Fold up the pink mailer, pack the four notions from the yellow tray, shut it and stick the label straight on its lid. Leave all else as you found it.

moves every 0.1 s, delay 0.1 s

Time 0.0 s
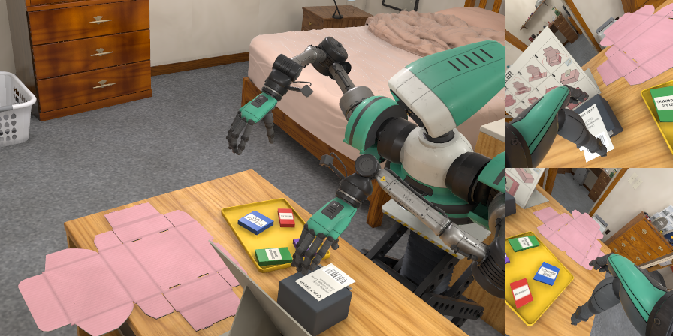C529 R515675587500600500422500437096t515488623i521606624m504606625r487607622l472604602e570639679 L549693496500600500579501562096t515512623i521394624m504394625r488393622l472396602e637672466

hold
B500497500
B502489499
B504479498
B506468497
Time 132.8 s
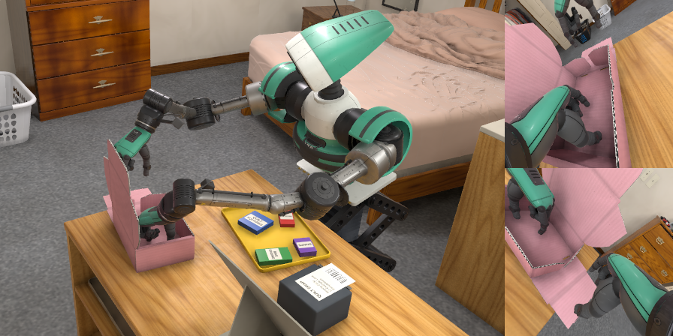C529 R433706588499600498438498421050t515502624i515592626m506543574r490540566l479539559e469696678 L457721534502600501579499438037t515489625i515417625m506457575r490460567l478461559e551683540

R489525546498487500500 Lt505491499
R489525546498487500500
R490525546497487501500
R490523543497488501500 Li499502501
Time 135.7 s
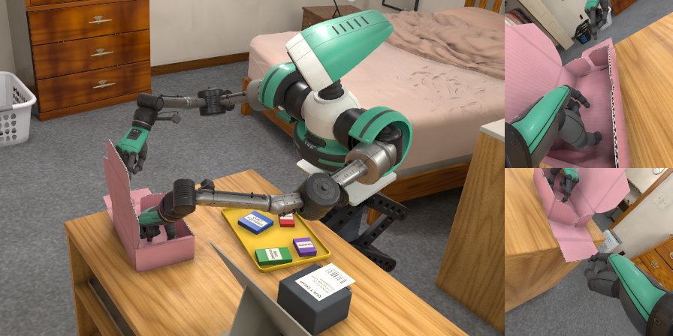C529 R428721617498599490463490408000t533579595i529610621m505540565r490538559l478538555e478699712 L457721535501600501579500439037t514490624i515420625m506455563r490458556l478458551e551684540

R498522500489500494500 Lt501496500m500501504r500501503l501502503
R498522499488500494500 Li500500501m500501504r500501504l500501503
R499523497487500493500 Lt501497501i500499501m500501504l500501503
R501519493487500493500 Lm500500503r500501503l500501503
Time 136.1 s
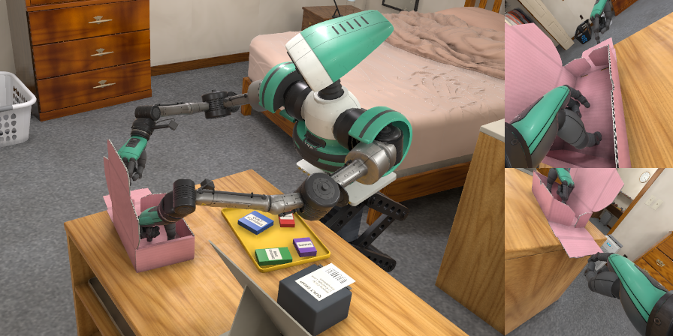C529 R429729617506596474462478410000t533579595i529610621m505540564r490538559l478538554e482703716 L457721535501600502579500439037t515490624i515420625m506456568r490459560l478460554e552684540

R503513489489500493500 Lm500500503r500501503
R504505487492500495500 Ll501500502
R503498490495500497500 Li500498500m500500502
R501493493 Lt501498500r500500501
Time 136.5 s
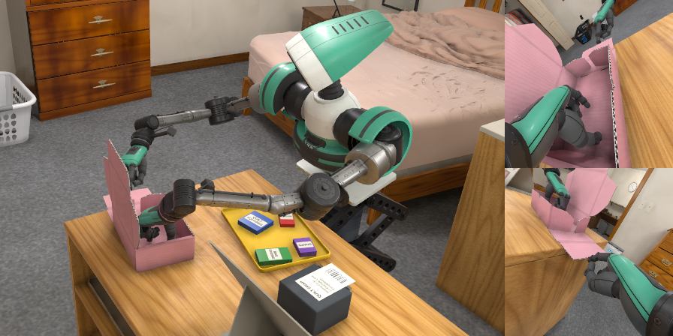C529 R430732613513591460460468414000t533579595i529609621m505540564r490538559l478538554e485708716 L457721535501600502579500439036t515490624i515421625m506457571r490460564l479461557e552684539

R500490495498500499500 Ll500500501
R500490495498500499500 Lm500500501r500500501
R501491495498500499500i501502500
R500491495499500498500
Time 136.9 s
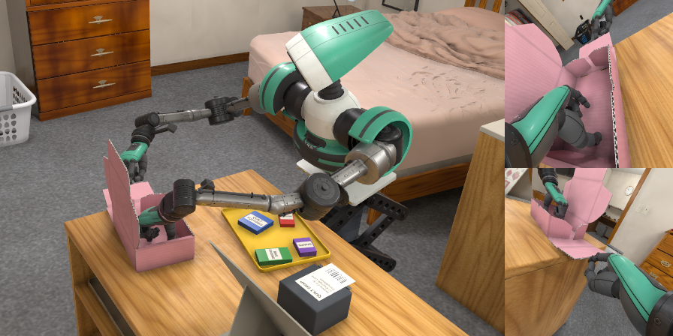C529 R431727611514589457459466415000t533579595i528609622m505540564r490538559l478538554e485708716 L457721535501600502579500439037t514490624i515421625m506457573r490460565l479460558e552684539

R500492495499500498500
R500493494498500499500i501502499
R501493493498500499500i501501499
R502493492
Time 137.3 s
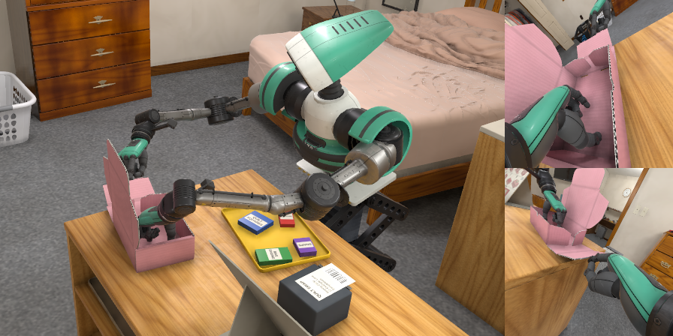C529 R432723610515588454458464417000t533579595i528610622m505540564r490538559l478538554e485708715 L457721535501600502579500439037t514490624i515420625m506457573r490460565l479460558e552684539

R502493491500499499500i501502499
R504494487501499500500
R507495483503500501500
R508496480505500502500i502502499
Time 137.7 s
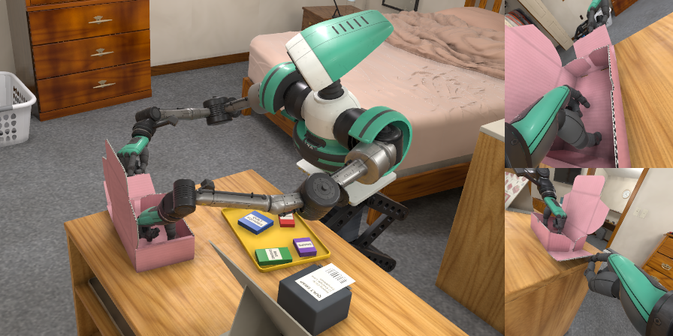C529 R434720607516587454458464417000t533579595i528610621m505540564r490538559l478538554e484708714 L457721535501600502579500439037t514490624i515421625m506457573r490460565l479460558e552684539

R507497481507500504500
R505499485507500503500
R502500491
hold
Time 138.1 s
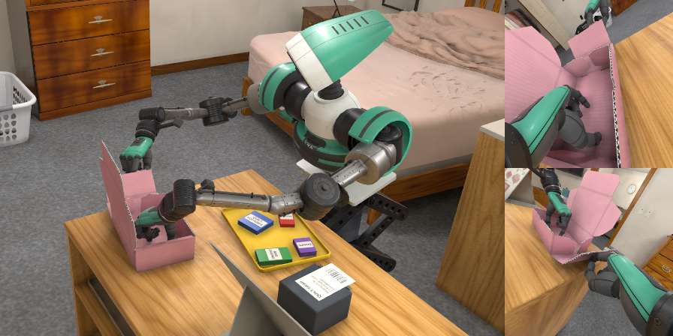C529 R436718601512591461459469414000t533579595i529610621m505540564r490538559l478538554e481707709 L457721535501600502579500439037t514490624i515420625m506457573r490460565l479460558e552684539

hold
hold
Rt500498502i499500500
R499503498t499484516i497500501m500500501
R499503498501499500500t494460529i495497502m500501505r500500502l501500501
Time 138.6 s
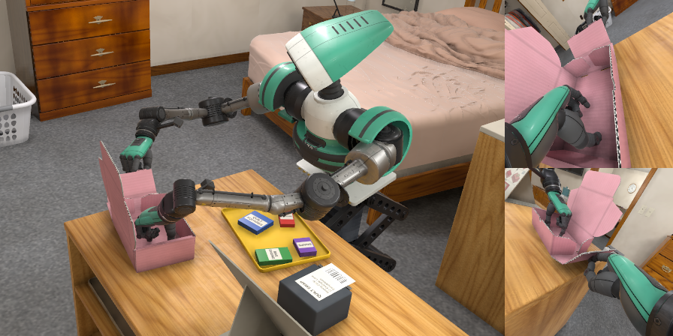C529 R436718601512591461459469414000t533578595i528609622m505540564r490538559l478538554e480707709 L457721535501600502579500439037t514490624i515420625m506457573r490460565l479460558e552684539

Rt488425527i493497502m501501506r500501504l501501503
Rt488435514i492497501m501502507r500502506
Rt488457501m500503506l500501504
Rt492476495i496500500r500501503
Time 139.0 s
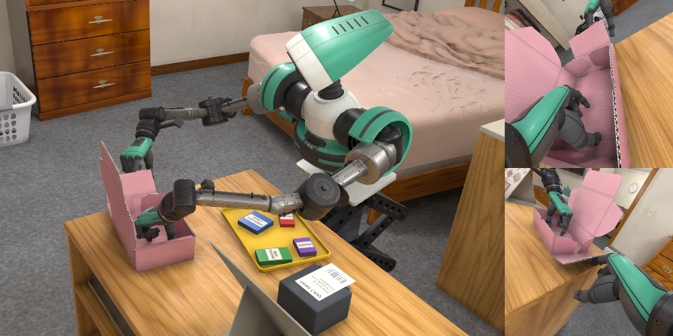C529 R437718601512592462460469414047t523512628i519606624m506541570r490539563l479538557e480707709 L457721535501600502579500439037t514490624i515420625m506457573r490460565l479460558e552684539

Ri497501500
hold
R498499497501499501500t499505501i499491502
R499486493504494502500t500510501i501488501
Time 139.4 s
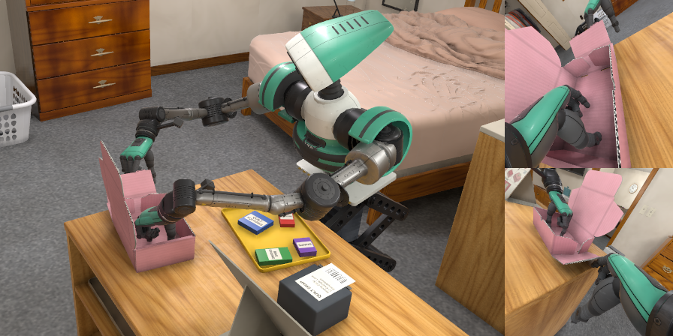C529 R437718601512592462460469414070t515489623i514605624m506544574r490540566l478539559e480707709 L457721535501600502579500439037t514490624i515420625m506457573r490460565l479460558e552684539

R500473486506490504500i501490500
R502467476502490508500t500505500i501499499
R507471467497491510500t500505500i500500499
R510475461495489510500t500506500i500497500
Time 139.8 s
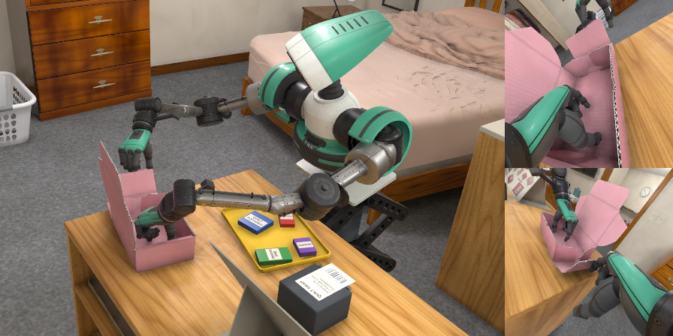C529 R437709596510594467471471409053t515499624i515590626m506544574r490540566l478539559e476704701 L457721535501600502579500439037t515490624i515420625m506457573r490460565l479460558e552684539

R511479458496487509500t500506500i501497500
R512486456499487508500t500505500i501498500
R513496458502488508500t500504500i501497500l501500500
R513510461504491506500t501512500i501488499m500500498r500501498l501501499
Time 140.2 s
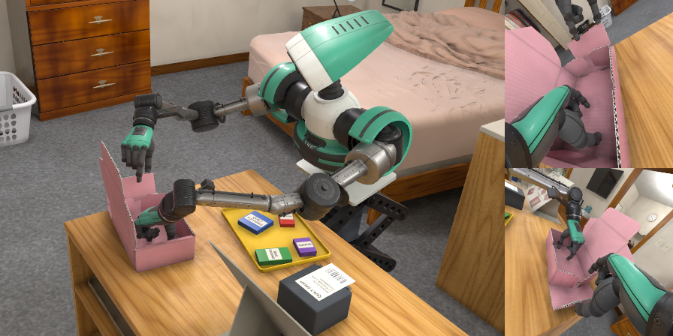C529 R441700580504593464491465407046t515505624i515586626m506544574r490540566l478539559e472702686 L457721535501600502579500439037t514490624i515420625m506457573r490460565l479460558e552684539

R512521466506494503500t501521499i501481498m501500497r500500497l501501497
R507525474511497501500t500502500i499504500m501500500r500500501l500500501
R502523483514500502500t500498500i499509501m500500502
R498521491515501504500t501495500r500500502l500500502e498487485
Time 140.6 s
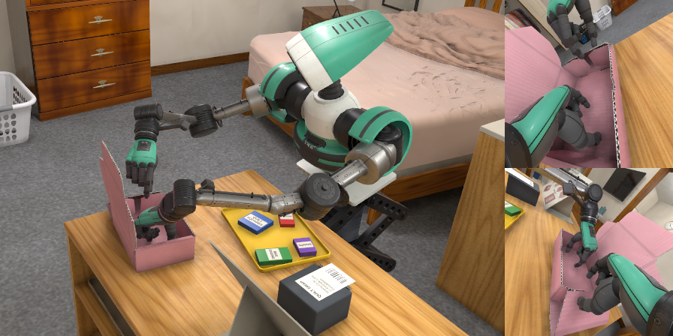C529 R446705568502596474502474404029t514515624i516573625m507544572r490540564l479539558e471700673 L457721535501600502579500439037t514490624i515420625m506457573r490460565l479460558e552684539

R496517497513501508500t502498500
R496512501509500512500t502499500
R498510501507500514500t501503500i500497499
R498509499510499514500t500507500i500496500m500500499
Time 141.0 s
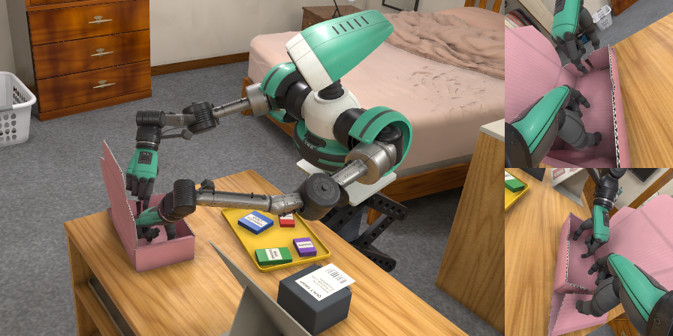C529 R446711567491599492503492400040t515509624i515583626m506544574r490540566l479539560e470695668 L457721535501600502579500439037t514490624i515420625m506457573r490460565l479460558e552684540

R499508496513498512500t501513499i501490499m500500497r500500497l500500498
R499507494514497511500t500508500i500496500
R499507494514497511500t500509500i500495500m500500497r500500497l500500497
R499508494515496511500t500508500i500496500r500501498
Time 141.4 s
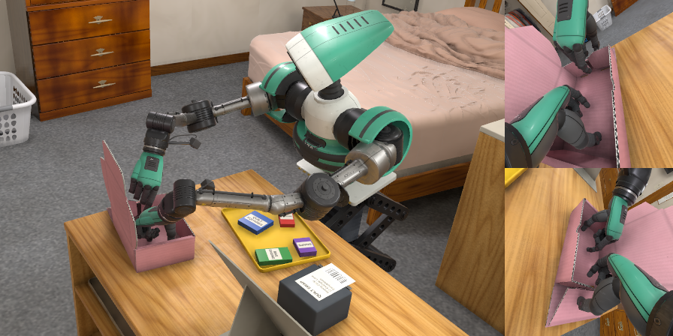C529 R445713567474596507506509401028t515516624i516575625m506544572r490540564l478539558e470691664 L457721535501600502579500439037t514490624i515420625m506457573r490460565l479460558e552684540

R498509495515496511500t500508499i500495499m500500498
R497511495514495511500t500508499i500495499
R497511495513495510500t500499500i500503500m500499504r500499503l501499503
R497508496508496506500t500497501m500499504
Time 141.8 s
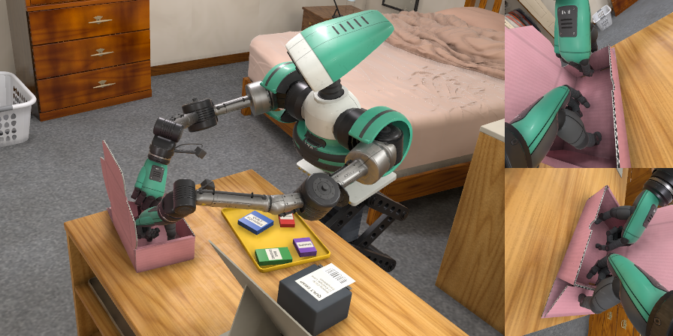C529 R444716566458588525508531405020t515522624i516570624m506544570r490541562l478539556e472687656 L457721535501600502579500439037t514490624i515420625m506457573r490460565l479460558e552684540

Rt500496501r500499503l500500502
R497503499m500501501l500501501
Rt500501500i499498501r500500501
Ri499497501
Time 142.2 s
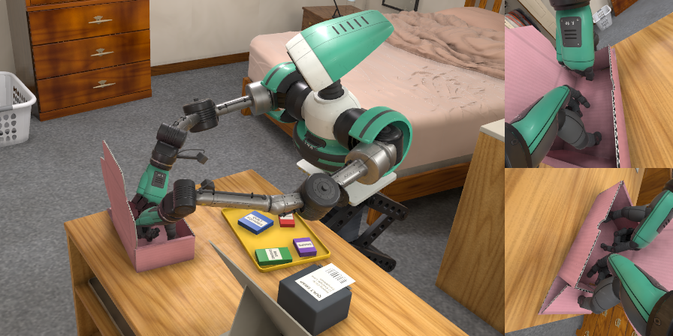C529 R444717566453583529510538408026t514518625i516574625m506543574r490540566l479539559e472686653 L457721535501600502579500439037t514490624i515420625m506457573r490460565l479460558e552684539

Ri500496500
Rt501502500i500494500
Rt501501500i500494500
Ri500495500
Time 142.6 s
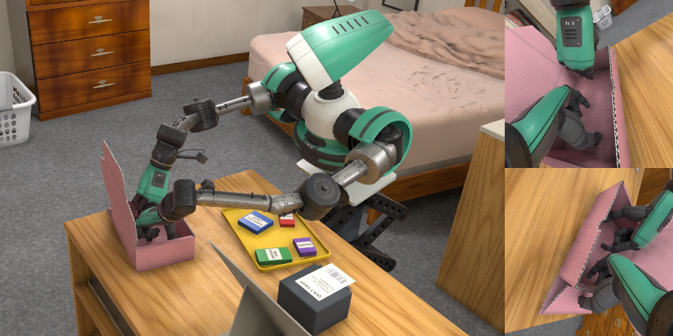C529 R444717566453583529510538408024t514518625i515571626m506544574r490540566l479539560e472686653 L457721535501600502579500439037t514490624i515420625m506457573r490460565l479460558e552684540

Ri500494500
Ri500494500
Ri501494500
Ri501493500
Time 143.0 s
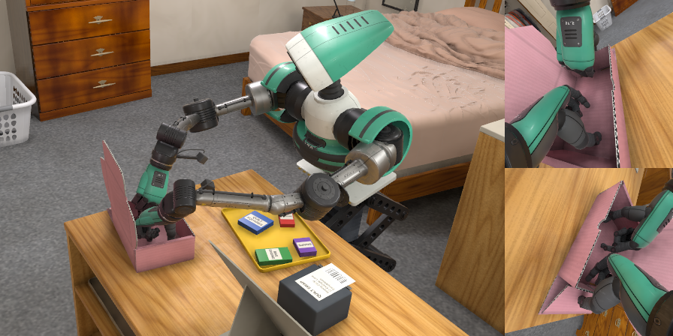C529 R444717566453583529510538408021t514518625i515563626m506544574r490540566l479539560e472686653 L457721535501600502579500439037t514490624i515420625m506457573r490460565l479460558e552684540

Ri501494500
Ri500494500
Ri501493500
Rt501507499i501495498
